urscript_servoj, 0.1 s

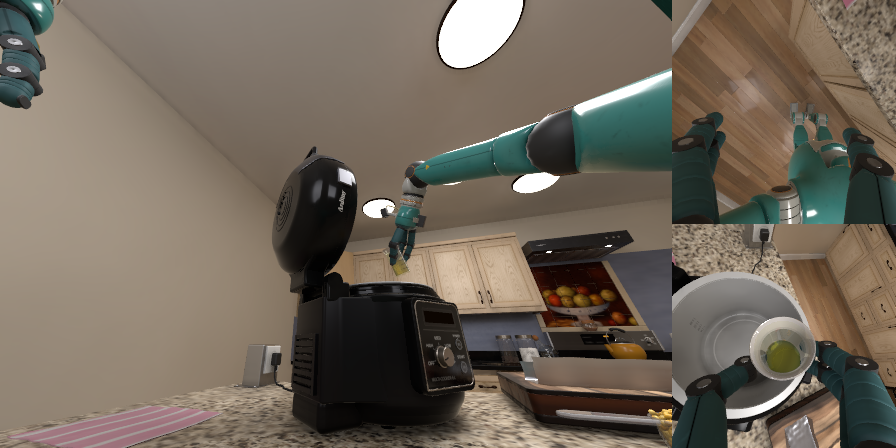R joints -19 142 60 50 -66 79 -117, 622 -441 1264, 61 -6 -79, 40 -84 36, 35, tips 0 -27 145, 12 25 146, -12 26 146. L joints 163 80 -94 94 -47 115 -35, 382 242 1243, 0 0 -100, 0 -100 0, 126, tips 0 75 145, 12 -74 147, -12 -74 147. Torso joints 410. Camera 160 -29 1052, 79 -38 48, -43 -90 0
servoj([-0.3256, 2.4836, 1.0469, 0.8659, -1.1512, 1.3794, -2.0464]) # right
rq_move(184) # right
set_thumb([0.000, -0.027, 0.145]) # right
set_index([0.012, 0.025, 0.146]) # right
set_middle([-0.012, 0.026, 0.146]) # right
servoj([2.8486, 1.3898, -1.6448, 1.6474, -0.8268, 2.0110, -0.6173]) # left
rq_move(0) # left
set_thumb([0.000, 0.075, 0.145]) # left
set_index([0.012, -0.074, 0.147]) # left
set_middle([-0.012, -0.074, 0.147]) # left
set_torso([0.410])

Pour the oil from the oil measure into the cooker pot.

servoj([-0.3239, 2.4822, 1.0422, 0.8837, -1.1727, 1.3632, -2.1300]) # right
rq_move(214) # right
set_thumb([0.000, -0.013, 0.141]) # right
set_index([0.012, 0.015, 0.143]) # right
set_middle([-0.012, 0.015, 0.143]) # right
